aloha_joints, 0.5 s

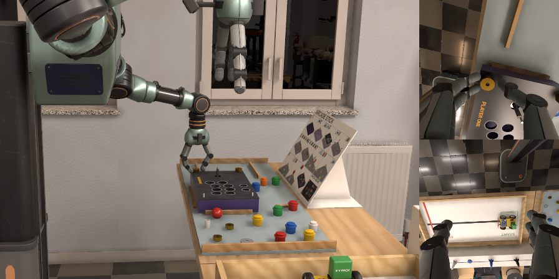R joints 28 98 125 -67 109 127, 330 -399 534, 0 0 -100, 0 100 0, 126, tips 0 -75 146, 12 74 147, -12 74 147. L joints 1 52 64 55 -75 169, 378 624 80, 0 0 -100, 98 19 0, 30, tips 0 24 145, 12 -23 146, -12 -23 146. Torso joints 906. Base. Camera 180 -1311 649, 12 96 -23, 99 -12 2
[0.024, 0.913, 1.112, 0.955, -1.318, 2.958, 0.24, 0.000, 0.024, 0.145, 0.012, -0.023, 0.146, -0.012, -0.023, 0.146, 0.495, 1.702, 2.188, -1.171, 1.898, 2.221, 1.00, 0.000, -0.075, 0.146, 0.012, 0.074, 0.147, -0.012, 0.074, 0.147, 0.906, 0.000, 0.000, 0.000]

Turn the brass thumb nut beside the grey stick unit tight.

[0.027, 0.911, 1.113, 0.950, -1.322, 2.846, 0.13, 0.000, 0.017, 0.145, 0.012, -0.017, 0.146, -0.012, -0.016, 0.146, 0.493, 1.705, 2.187, -1.170, 1.895, 2.220, 1.00, 0.000, -0.075, 0.146, 0.012, 0.074, 0.147, -0.012, 0.074, 0.147, 0.906, 0.000, 0.000, 0.000]
